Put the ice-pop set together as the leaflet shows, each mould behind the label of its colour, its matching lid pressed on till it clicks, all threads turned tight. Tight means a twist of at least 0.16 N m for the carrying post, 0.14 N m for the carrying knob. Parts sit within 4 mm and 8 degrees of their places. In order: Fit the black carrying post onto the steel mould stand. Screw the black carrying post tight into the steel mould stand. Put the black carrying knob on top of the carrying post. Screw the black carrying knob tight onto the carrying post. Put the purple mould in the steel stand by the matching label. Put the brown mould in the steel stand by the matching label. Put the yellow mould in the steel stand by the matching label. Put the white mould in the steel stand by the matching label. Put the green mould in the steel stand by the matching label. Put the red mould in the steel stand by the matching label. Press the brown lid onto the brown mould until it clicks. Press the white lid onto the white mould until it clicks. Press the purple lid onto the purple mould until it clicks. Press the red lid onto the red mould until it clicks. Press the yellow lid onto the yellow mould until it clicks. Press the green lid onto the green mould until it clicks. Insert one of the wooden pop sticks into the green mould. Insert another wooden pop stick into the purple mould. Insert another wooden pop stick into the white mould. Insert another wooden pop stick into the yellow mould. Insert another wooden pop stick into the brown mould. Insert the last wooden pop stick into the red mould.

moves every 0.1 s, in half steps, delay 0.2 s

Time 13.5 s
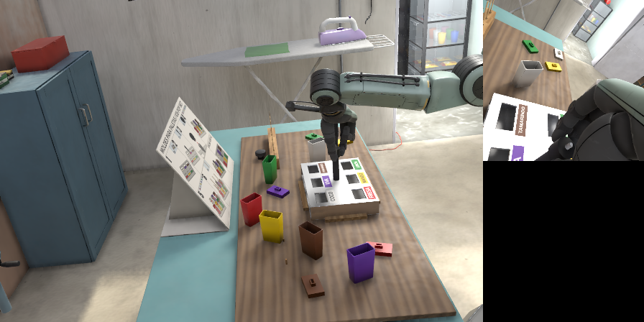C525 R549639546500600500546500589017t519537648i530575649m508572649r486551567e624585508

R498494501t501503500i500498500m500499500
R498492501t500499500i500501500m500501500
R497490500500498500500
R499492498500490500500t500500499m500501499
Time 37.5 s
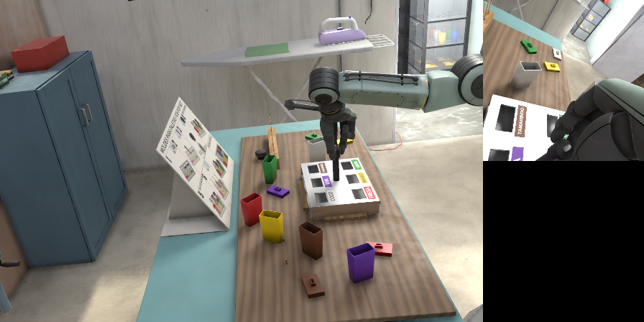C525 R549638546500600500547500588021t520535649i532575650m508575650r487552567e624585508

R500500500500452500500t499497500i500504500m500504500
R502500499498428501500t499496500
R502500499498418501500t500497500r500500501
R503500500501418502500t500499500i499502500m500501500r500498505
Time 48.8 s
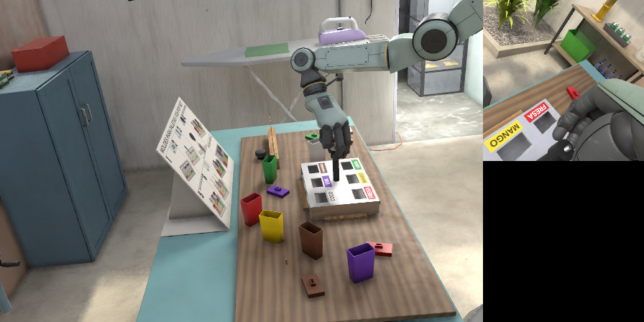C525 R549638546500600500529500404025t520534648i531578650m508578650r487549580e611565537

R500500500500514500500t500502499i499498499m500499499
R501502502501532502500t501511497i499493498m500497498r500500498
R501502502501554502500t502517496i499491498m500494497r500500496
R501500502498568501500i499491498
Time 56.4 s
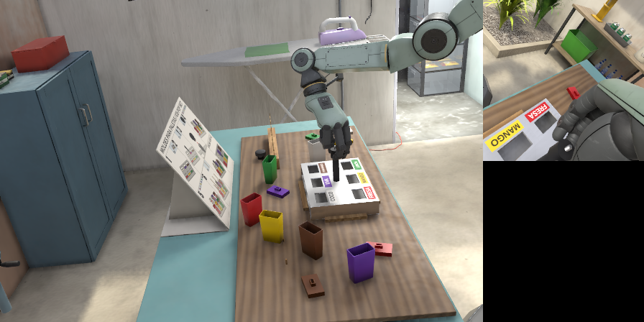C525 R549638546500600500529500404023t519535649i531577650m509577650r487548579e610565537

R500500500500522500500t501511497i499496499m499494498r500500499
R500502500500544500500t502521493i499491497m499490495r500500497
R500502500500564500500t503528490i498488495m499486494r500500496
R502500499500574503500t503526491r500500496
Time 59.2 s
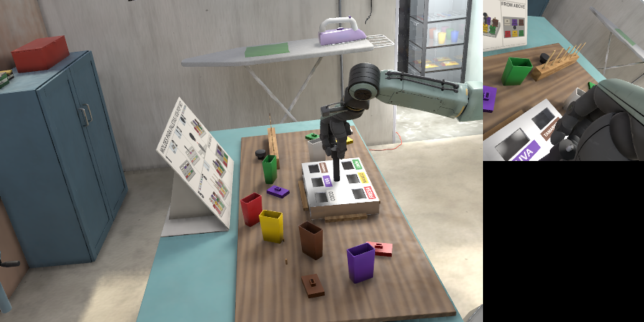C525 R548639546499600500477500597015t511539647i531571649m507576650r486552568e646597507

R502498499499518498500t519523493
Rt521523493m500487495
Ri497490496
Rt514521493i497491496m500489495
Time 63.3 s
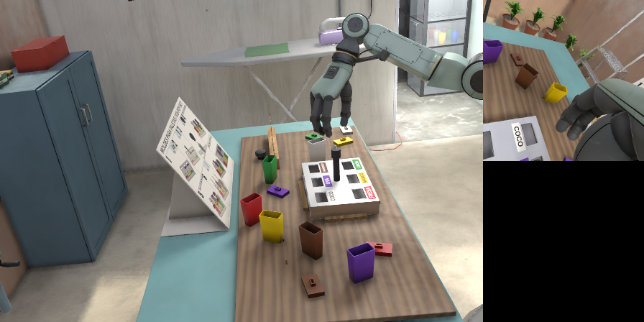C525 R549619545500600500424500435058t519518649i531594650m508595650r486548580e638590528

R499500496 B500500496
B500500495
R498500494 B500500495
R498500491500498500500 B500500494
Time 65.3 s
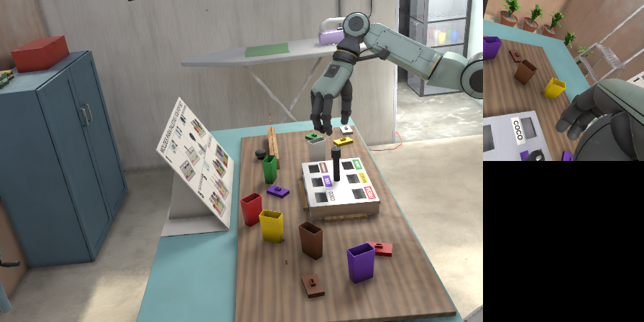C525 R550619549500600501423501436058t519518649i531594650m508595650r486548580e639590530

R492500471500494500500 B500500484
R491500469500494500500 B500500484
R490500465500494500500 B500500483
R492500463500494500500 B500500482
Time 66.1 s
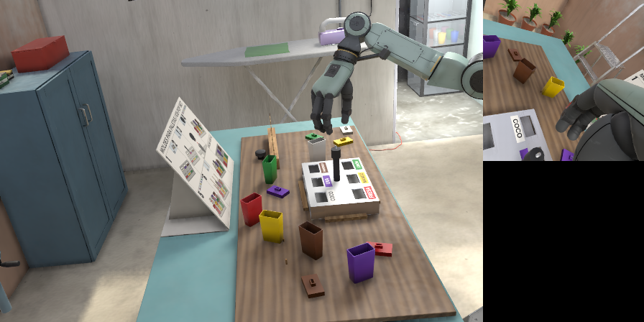C525 R550619550500600501422500437058t519518649i531594650m508595650r486548580e640591531

R489500460499492498500 B500500480
R489500460500494500500 B500500480
R488500456500492500500 B500500479
R488500456500492500500 B500500478
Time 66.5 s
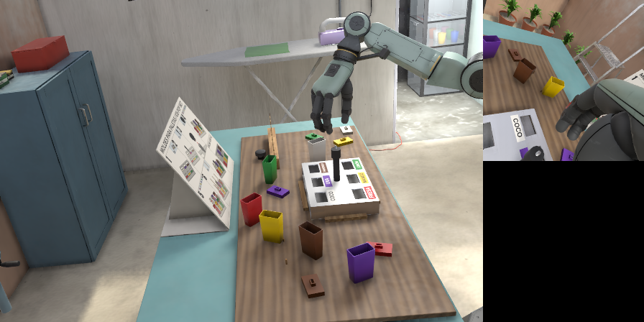C525 R550619550500600500423500437058t519518649i531594650m508595650r486548580e640591533

R488500456498492501500 B500500478
R488500456498492501500 B500500479
R487500454500492500500 B500500478
R486500453500490500500 B500500477
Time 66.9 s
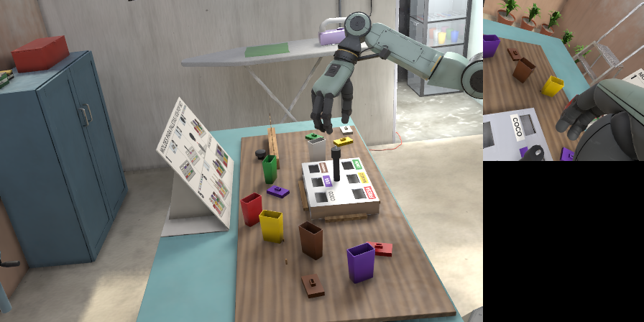C525 R550619551500600500422500437058t519518649i531594650m508595650r486548580e641592533

R487500454500490500500 B500500477
R487498451500492500500 B500500477
R487498451498492501500 B500500477
R487500451498490501500 B500500477
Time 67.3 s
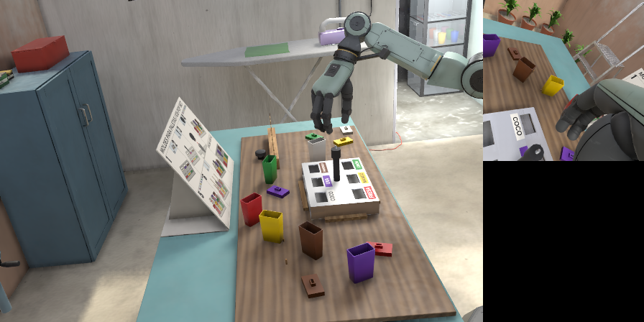C525 R550619551500600501422501437058t519518649i531594650m508595650r486548580e641592534

R486500450500490500500 B500500476
R486500450500490500500 B500500475
R485500451498490501500 B500500476
R486500450497490500500 B500500476
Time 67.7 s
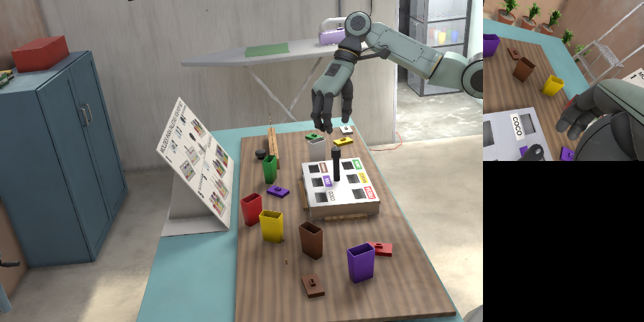C525 R550619551500600501422500437058t519518649i531594650m508595650r486548580e641592535

R486500447499492498500 B500500475
R485500448500492500500 B500500475
R485500448500490500500 B500500475
R486500447500490500500 B500500475
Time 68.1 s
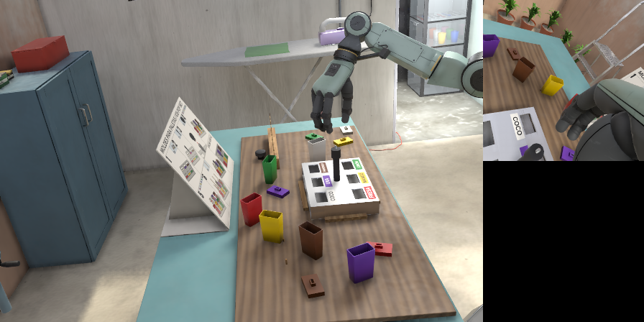C525 R551619551500600500422500438058t519518649i531594650m508595650r486548580e642592536

R486500447498490501500 B500500475
R485500448498490501500 B500500475
R485500448500490500500 B500500475
R486500447500490500500 B500500475
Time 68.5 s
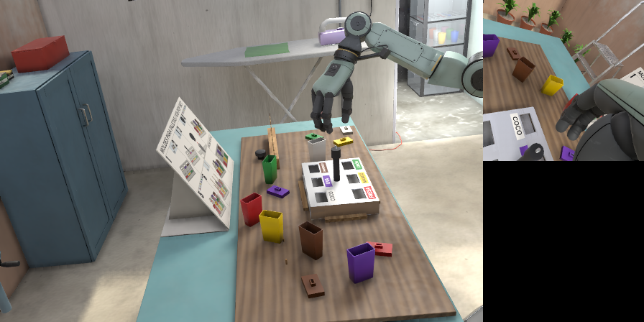C525 R551619551500600500422500438058t519518649i531594650m508595650r486548580e642592537

R485500446498490501500 B500500475
R485500446498490501500 B500500474
R486500447500490500500 B500500474
R485500448500490500500 B500500475
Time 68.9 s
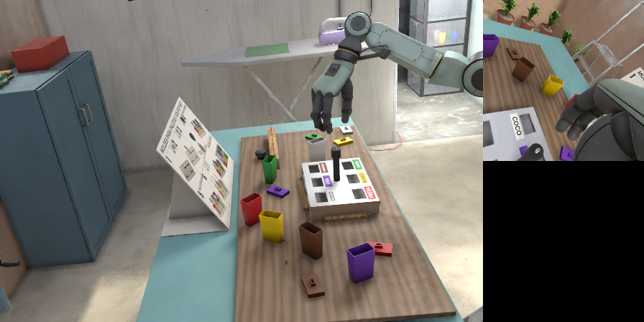C525 R550619551500600500422500438058t519518649i531594650m508595650r486548580e643592538

R484500447500490500500 B500500475
R485500446500490500500 B500500475
R486500447498490501500 B500500475
R486498447498490501500 B500500475
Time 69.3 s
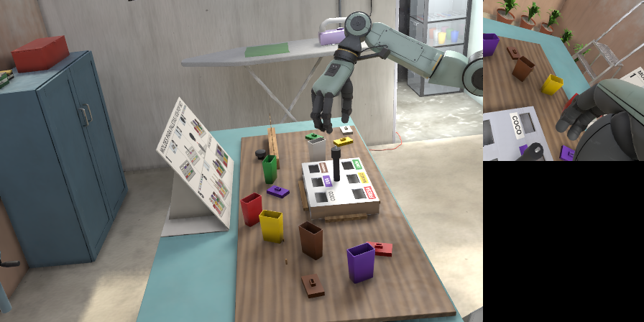C525 R550619552500600501422501438058t519518649i531594650m508595650r486548580e643592538

R486500447500490500500 B500500476
R485500448500490500500 B500500476
R484500447498490501500 B500500476
R485500448498490501500 B500500476
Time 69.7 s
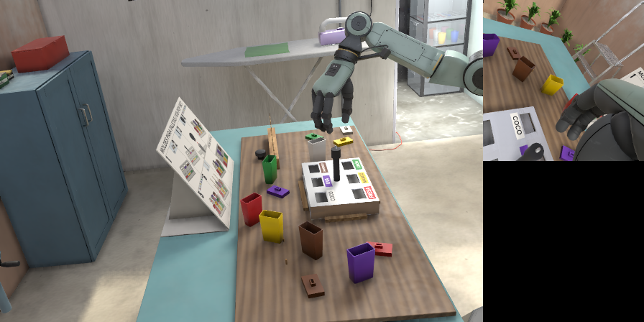C525 R551619551500600501422501438058t519518649i531594650m508595650r486548580e644592539

R486500450500490500500 B500500476
R486498450500490500500 B500500476
R486498450498490501500 B500500477
R486500450498490501500 B500500477
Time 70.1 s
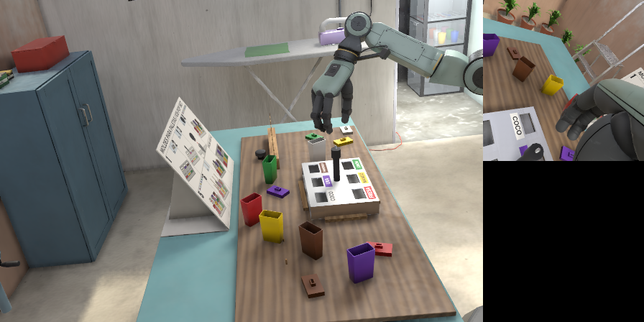C525 R550619551500600501422500437058t519518649i531594650m508595650r486548580e644592540

R486500450500492500500 B500500477
R487500451500492500500 B500500478
R487500451500490500500 B500500478
R487500451499490498500 B500500478
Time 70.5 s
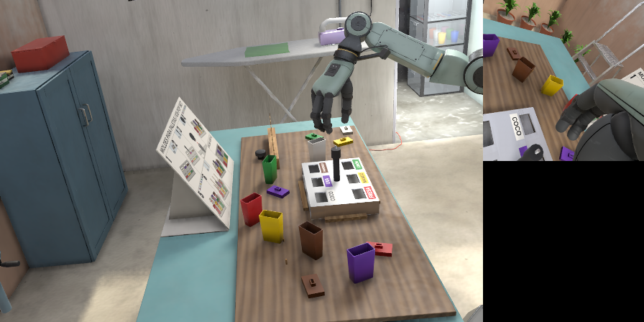C525 R550619551500600501422500438058t519518649i531594650m508595650r486548580e644591541

R489500453497492500500 B500500478
R487500454498492501500 B500500479
R487500454500492500500 B500500480
R487500454500492500500 B500500480
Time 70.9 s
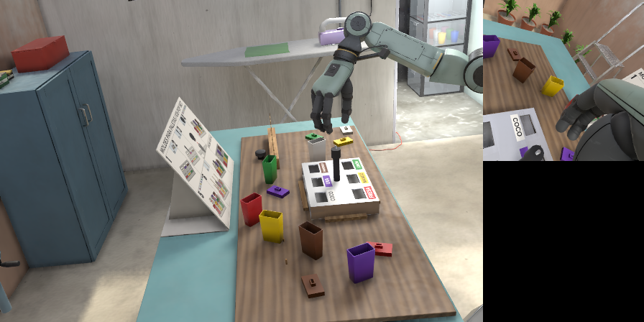C525 R550619551500600500422500437058t519518649i531594650m508595650r486548580e644591541

R488500456500492500500 B500500480
R489500457498492501500 B500500481
R489500460498492501500 B500500481
R489500460500492500500 B500500481
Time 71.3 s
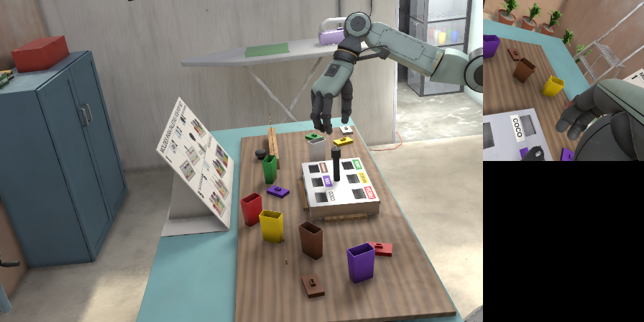C525 R550619550500600501422501437058t519518649i531594650m508595650r486548580e645591542

R489500460500492500500 B500500482
R489500460500492500500 B500500483
R489498460500492500500 B500500483
R489498463498494501500 B500500484
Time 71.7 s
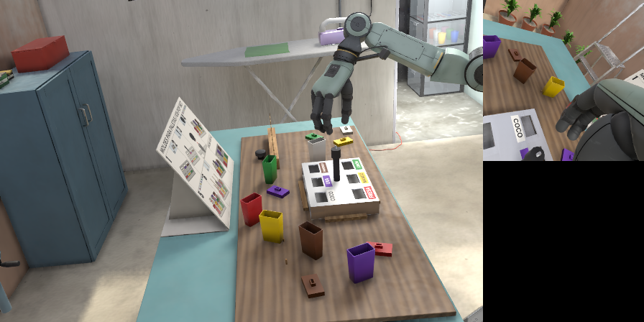C525 R550619550500600500423500437058t519518649i531594650m508595650r486548580e645590542

R490500465498494501500 B500500484
R491500466500494500500 B500500485
R491500466500494500500 B500500485
R491500466500494500500 B500500486
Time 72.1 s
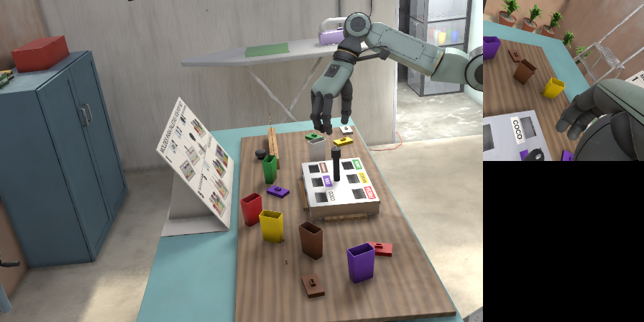C525 R550619549500600500423500437058t519518649i531594650m508595650r486548580e645590542

R493500468500494500500 B500500487
R492500471500494500500 B500500487
R493500472498494501500 B500500487
R495500474498494501500 B500500488
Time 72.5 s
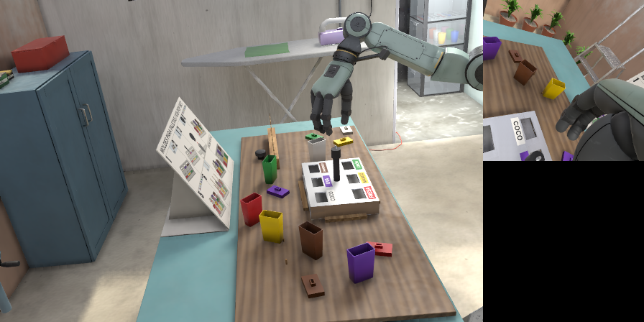C525 R550619548500600501423500436058t519518649i531594650m508595650r486548580e645590542

R495502474500494500500 B500500489
R493500475500496500500 B500500490
R493500475500496500500 B500500491
R493500478500496500500 B500500491
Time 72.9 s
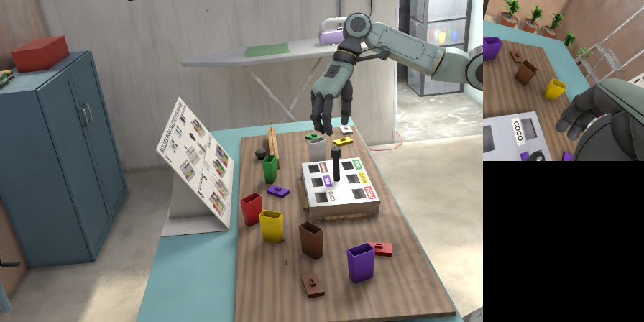C525 R550619548500600500423500436058t519518649i531594650m508595650r486548580e646590542

R494500479500496500500 B500500491
R495498481500496500500 B500500492
R496500482 B500500493
R495500484500496500500 B500500494
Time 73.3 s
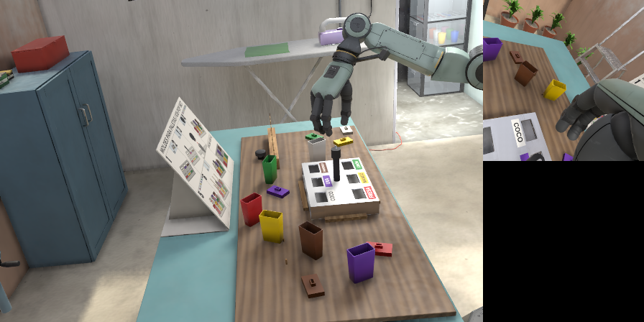C525 R549619547500600500424500435058t519518649i531594650m508595650r486548580e646589542

R496500485 B500500494
R497500487 B500500495
R497500487498498501500 B500500495
R496500488 B500500496
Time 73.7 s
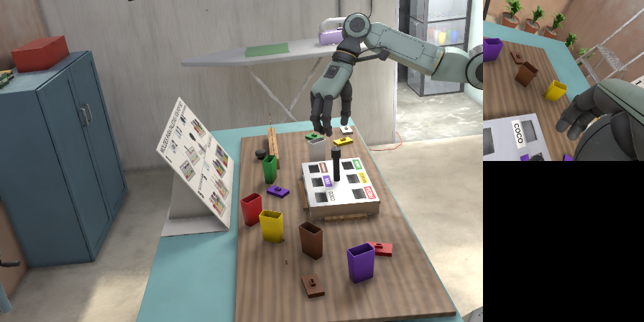C525 R549619547500600501424500435058t519518649i531594650m508595650r486548580e645589542

R498500491500498500500 B500500497
R498500491 B500500498
R498500494500498500500
R498500494
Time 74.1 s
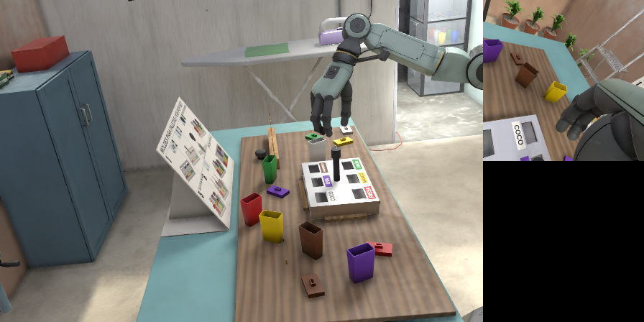C525 R549619546500600500424500435058t519518649i531594650m508595650r486548580e646589542

hold
R500500497
R500500497
hold
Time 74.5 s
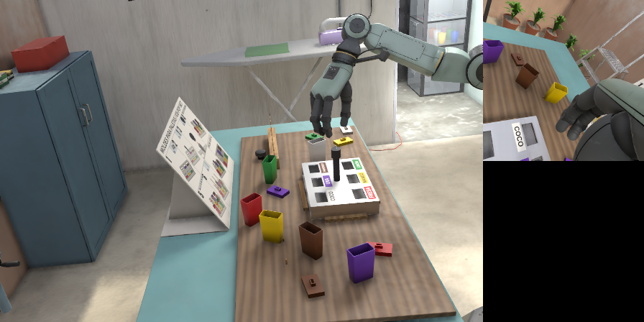C525 R549619545500600500424500434058t519518649i531594650m508595650r486548580e645589542

hold
hold
B504500500
B511500500
B521500500
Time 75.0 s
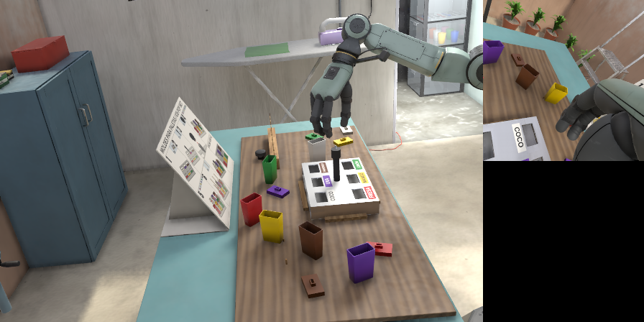C525 R549619545500600500424500434058t519518649i531594650m508595650r486548580e645589542

B530500500
B538500499
B545500499
B551500500
